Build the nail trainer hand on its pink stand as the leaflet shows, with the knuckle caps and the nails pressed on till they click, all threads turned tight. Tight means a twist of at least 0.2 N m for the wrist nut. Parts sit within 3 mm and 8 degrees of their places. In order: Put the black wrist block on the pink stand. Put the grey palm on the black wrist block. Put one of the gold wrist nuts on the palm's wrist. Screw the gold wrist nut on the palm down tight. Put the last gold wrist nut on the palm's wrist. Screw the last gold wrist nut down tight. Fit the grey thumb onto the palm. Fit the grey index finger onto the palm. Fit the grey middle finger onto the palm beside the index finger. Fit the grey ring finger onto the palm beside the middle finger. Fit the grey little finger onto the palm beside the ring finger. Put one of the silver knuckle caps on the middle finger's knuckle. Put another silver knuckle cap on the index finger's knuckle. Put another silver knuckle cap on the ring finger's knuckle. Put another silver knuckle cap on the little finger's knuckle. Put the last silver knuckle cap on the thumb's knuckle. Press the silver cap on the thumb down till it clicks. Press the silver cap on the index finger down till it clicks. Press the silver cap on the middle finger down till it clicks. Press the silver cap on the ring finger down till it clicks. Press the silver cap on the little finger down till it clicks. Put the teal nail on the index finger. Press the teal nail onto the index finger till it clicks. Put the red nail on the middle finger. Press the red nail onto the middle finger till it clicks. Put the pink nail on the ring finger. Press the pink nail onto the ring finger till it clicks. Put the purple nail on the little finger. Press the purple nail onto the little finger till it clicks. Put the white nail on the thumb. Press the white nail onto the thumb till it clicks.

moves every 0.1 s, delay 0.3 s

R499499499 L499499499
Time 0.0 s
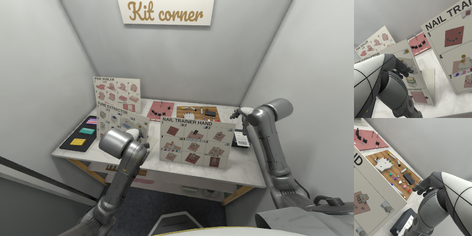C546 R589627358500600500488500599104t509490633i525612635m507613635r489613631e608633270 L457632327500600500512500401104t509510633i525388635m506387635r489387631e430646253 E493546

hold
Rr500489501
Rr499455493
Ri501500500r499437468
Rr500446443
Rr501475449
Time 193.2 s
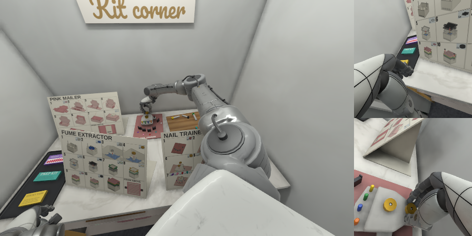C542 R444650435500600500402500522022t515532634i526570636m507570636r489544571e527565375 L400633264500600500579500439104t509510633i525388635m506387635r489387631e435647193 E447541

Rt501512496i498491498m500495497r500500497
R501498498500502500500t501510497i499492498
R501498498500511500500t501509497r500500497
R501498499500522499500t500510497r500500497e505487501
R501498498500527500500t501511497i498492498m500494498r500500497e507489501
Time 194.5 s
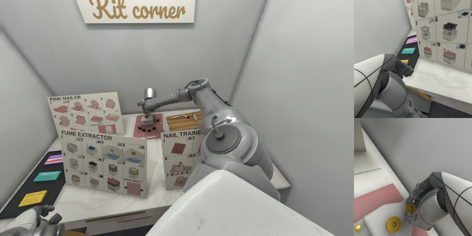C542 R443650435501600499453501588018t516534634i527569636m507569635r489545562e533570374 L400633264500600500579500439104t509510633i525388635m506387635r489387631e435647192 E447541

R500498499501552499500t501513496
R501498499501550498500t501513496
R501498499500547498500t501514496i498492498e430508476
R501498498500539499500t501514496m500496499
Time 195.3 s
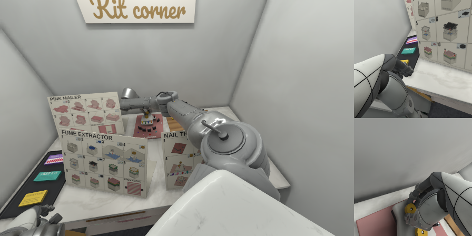C542 R443650435499600499576501565018t516533634i526567636m507568635r489547560e496581364 L401633264500600500579500439104t509510633i525388635m506387635r489387631e436647193 E447541

Rt500506498i499496499m500499499
Rt500501500i500499500m500499500
Rt500499500i500501500m500501500
hold
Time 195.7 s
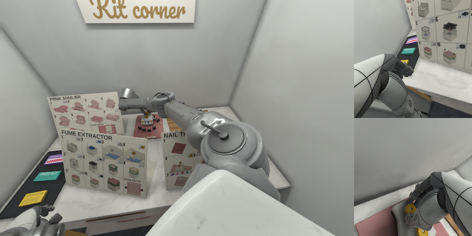C542 R443650435500600500577500564019t516533634i526568636m507568635r489547560e492581362 L401633264500600500579500439104t509510633i525388635m506387635r489387631e435647193 E447541

Ri500501500m500501500
Rt500500499i500501500m500502500
Rt499497500i500504500m500504500
Rt499495500i500506500m500505500r500498504
Ri499504499r500499505
Rt500499500r500499506
R501499498500493500500r500499506
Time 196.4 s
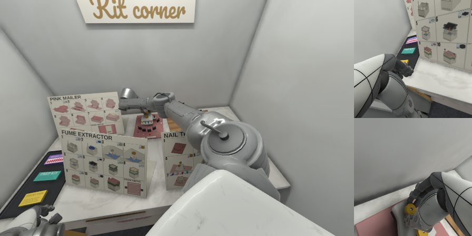C542 R443650435500600500577500564026t515529634i526571636m507572635r489547560e492581362 L401633264500600500579500439104t509510633i525388635m506387635r489387631e435647193 E447541

R501498498500475500500r500499505e536506514
R502498498500459500500r500498504
R502498498500451501500
R501498498499449501500
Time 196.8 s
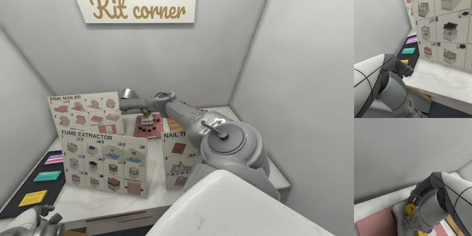C542 R443650435501600500572499570031t515527634i525574635m507574635r489545568e494581363 L401633264500600500579500439104t509510633i525388635m506387635r489387631e436647193 E447541

R500498497499448501500r500500501e550486512
R500498497499448501500
R501498498499448501500
R501498499499450502500
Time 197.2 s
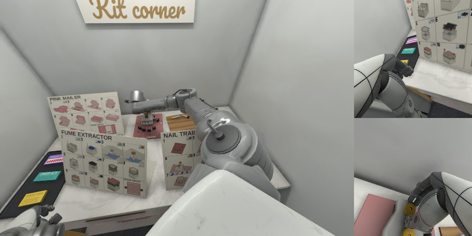C542 R443650435501600500510500600031t515527634i525574635m507574635r489543571e517581371 L401633264500600500579500439104t509510633i525388635m506387635r489387631e435647193 E447541

R502498499500455502500e514482504
R501497499500459502500
R501497500499462501500
R500497500499465501500
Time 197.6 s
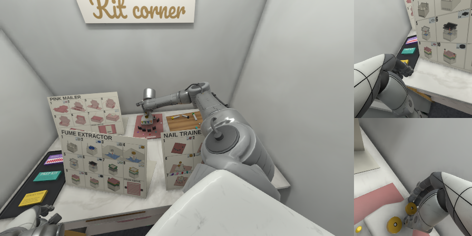C542 R443650435502600500441501581031t515527634i525574635m507574635r489544571e533574373 L400633264500600500579500439104t509510633i525388635m506387635r489387631e435647193 E447541

R500497499500466501500
R499497498500474501500
R499497497500487501500e490513498
R500498497499496500500
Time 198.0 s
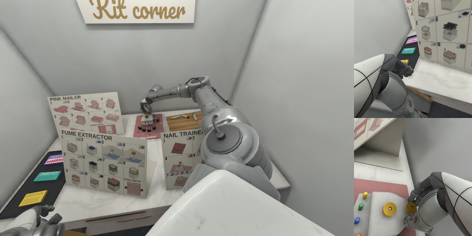C542 R444650435501600500408501539031t515527634i525574635m507574635r489544572e532568375 L400633264500600500579500439104t509510633i525388635m506387635r489387631e435647192 E447541

hold
R500498499500500500500t500503500i500498500m500497500
Rt501504500i500497500m500495500
R500498498t501504500
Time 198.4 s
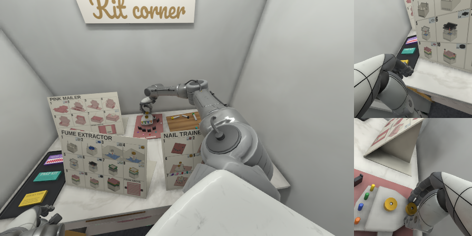C542 R444650435500600500402500522031t515527634i525574635m507574635r489544572e529571374 L400633264500600500579500439104t509510633i525388635m506387635r489387631e435647192 E447541

Rt501504500i500497500m500495500
Ri500497500m500501500
Rt500503501i500497501m500501500
Rt500498500i500499500
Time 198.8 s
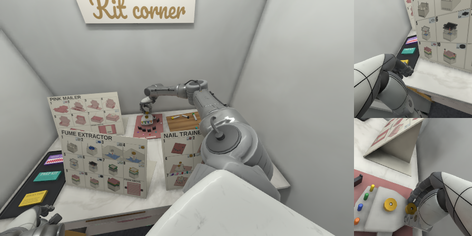C542 R444650435500600500402500522023t515531634i525571635m507570635r489544572e529571374 L400633264500600500579500439104t509510633i525388635m506387635r489387631e435647192 E447541

Rt500504499m500495499r500500499
Rt501509497i500497498m500493498r500500497
Rt500506498i500498499m500495498
R501498499500508500500t500506498i500498499r500500497
R501498499500520500500t500507498i499497499m500495498r500500497
R501498498500529500500t500509498i499496499r500500497
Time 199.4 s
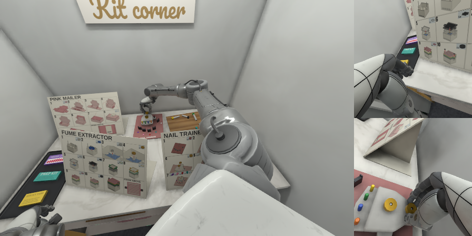C542 R444650435500600500402500522021t516533634i525570635m507570635r489544570e529571374 L400633264500600500579500439104t509510633i525388635m506387635r489387631e435647192 E447541

R500499497501534500500t500510497i499495499m499494498r500500497e512511498
R499499497501539500500t501511497i499494499m499493498r500501497e508527495
R499498498501544501500t501511497r500501497
R499498498501548501500t500511497r500501497
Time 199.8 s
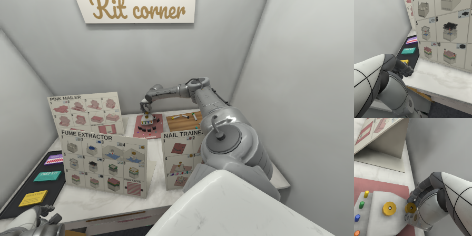C542 R444650435501600499411501545020t516534634i526570635m507570635r489544566e532568375 L401633264500600500579500439104t509510633i525388635m506387635r489387631e435647192 E447541

R499498498501550500500t500511497r500501497
R500498499501552500500t500512497
R500498499501552499500t500512497r500501499
R500498499501552499500t500512497r500501499e444512488
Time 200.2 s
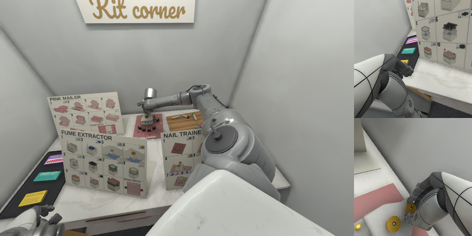C542 R443650435500600499453501588019t516534634i525569635m506569635r489545563e533578373 L400633264500600500579500439104t509510633i525388635m506387635r489387631e435647192 E447541

R500498499501551499500t500513496
R500498499500548498500t500513496i499496499
R501499499500544498500t501514496
R501498498500531498500t501514496
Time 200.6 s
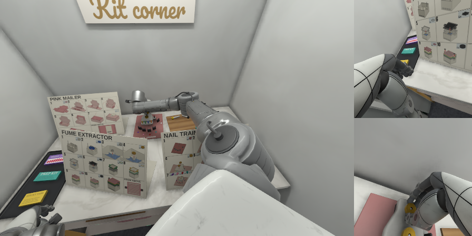C542 R443650435499600500525501597019t516533634i525569635m506568635r489546561e517585369 L401633264500600500579500439104t509510633i525388635m506387635r489387631e435647193 E447541

R502498498501514499500t501514496
R502498498t500514496i500497499
Rt500514496
R502498498500500499500t500512496m500495498
